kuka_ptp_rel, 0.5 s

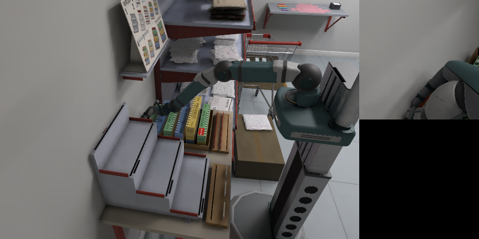R joints 10 89 53 -19 80, 843 -100 943, 71 48 -52, 44 -87 -21, 0, tips 15 37 124, 16 56 125, 6 43 74. Torso joints 866. Base. Camera 406 985 1845, 15 -77 -62, -98 -18 -1

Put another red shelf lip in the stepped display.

PTP_REL {A1 2.97, A2 1.27, A3 -2.84, A4 1.52, A5 -0.18}
GRIP(1.5)
SET_index({index_x -0.3, index_y 1.0, index_z 0.2})
